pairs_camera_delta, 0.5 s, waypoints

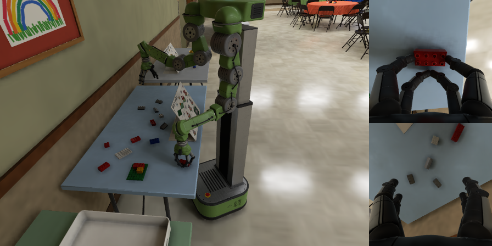R -282 -342 1734, 6 84 54, -68 43 -59, 126, tips 18 -74 147, 18 74 147, -18 74 147, -18 -74 147. L -5 238 1288, 5 84 54, 95 13 -29, 58, tips 18 36 146, 18 -38 147, -18 -5 146, -18 5 147. Base. Camera 1680, -6 -84 -54

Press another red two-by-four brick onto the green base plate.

R: position x=+0 y=+0 z=+0 middle middle_x=+0 middle_y=+0 middle_z=+0 ring ring_x=+0 ring_y=+0 ring_z=+0 | L: position x=+18 y=-9 z=-40 rotation rx=-0.8 ry=-5.2 rz=-3.8 grip=-16 thumb thumb_x=+0 thumb_y=-27 thumb_z=-8 index index_x=+0 index_y=+37 index_z=-12 middle middle_x=+0 middle_y=+35 middle_z=-24 ring ring_x=+0 ring_y=-35 ring_z=-24 | base forward=+0 left=+0 turn_left=+0.0
